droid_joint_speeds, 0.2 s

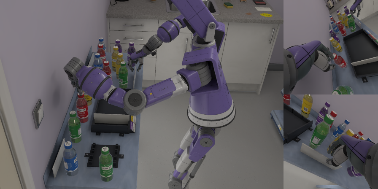R joints 107 76 -123 126 36 -43 66, 407 -261 84, 6 1 -100, 98 18 6, 18, tips 15 30 124, 24 64 125, 6 63 125, -10 40 66. L joints 78 42 -41 68 88 -88 -45, 551 248 228, 0 -1 -100, -45 89 -1, 18, tips 15 -31 124, 24 -63 126, 6 -63 125, -10 -40 66. Torso joints 533. Base. Camera 0 1376 1082, 18 -80 -58, -97 -23 3

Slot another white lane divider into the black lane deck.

[-0.01, 0.01, 0.00, 0.00, -0.04, 0.01, 0.02, 0.81, 0.000, 0.000, 0.000, 0.000, 0.000, 0.000, 0.000, 0.000, 0.000, 0.000, 0.000, 0.000, 0.00, 0.00, 0.00, -0.01, 0.00, 0.00, 0.00, 0.82, 0.000, 0.000, 0.000, 0.000, 0.000, 0.000, 0.000, 0.000, 0.000, 0.000, 0.000, 0.000, 0.000, 0.000, 0.000, 0.00]
